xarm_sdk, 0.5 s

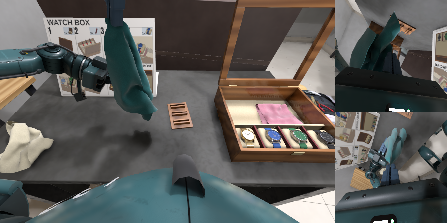R 392 131 355, 3 26 -96, -68 -70 -21, 2. L 441 150 161, 7 -91 -40, 96 18 -23, 2. Base. Head 6 49. Camera 107 8 434, 66 7 -75, 10 -100 0
right.set_servo_cartesian([392.1, 130.9, 354.7, -167.7, 9.2, -42.0])
right.set_gripper_position(14)
left.set_servo_cartesian([441.5, 150.3, 160.7, -150.6, 62.6, 127.0])
left.set_gripper_position(13)
base.move(0.0, 0.0, 0.0)
head.move(5.7, 48.8)

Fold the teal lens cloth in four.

right.set_servo_cartesian([392.5, 127.1, 346.8, -165.4, 4.5, -22.3])
right.set_gripper_position(10)
left.set_servo_cartesian([436.1, 170.1, 168.4, -170.2, 60.6, 105.8])
left.set_gripper_position(0)
head.move(5.8, 48.8)
